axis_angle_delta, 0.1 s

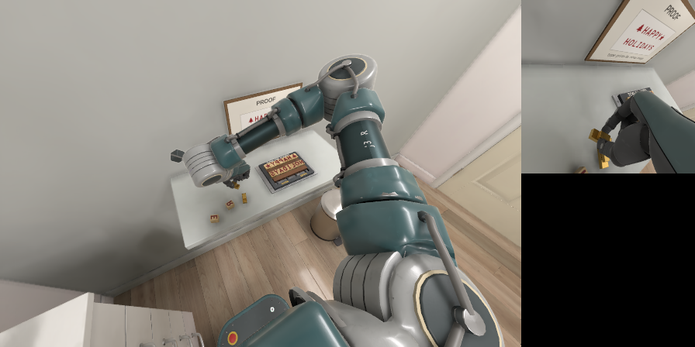R 471 -134 919, 0 -1 -100, 61 -79 1, 0, tips 15 35 124, 16 57 125, 6 44 67, -10 40 59, -21 39 54. Camera 121 -40 1384, 56 -31 -77, -49 -87 0

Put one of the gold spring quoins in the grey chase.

position: -1.3 -5.7 0.1; rotation: -0.02 0.02 1.00 16.0; thumb: 0.1 1.1 -0.4; index: 0.2 -1.1 -0.4; middle: 0.0 0.0 -0.2; ring: 0.0 0.1 -0.2; little: 0.0 0.1 -0.1
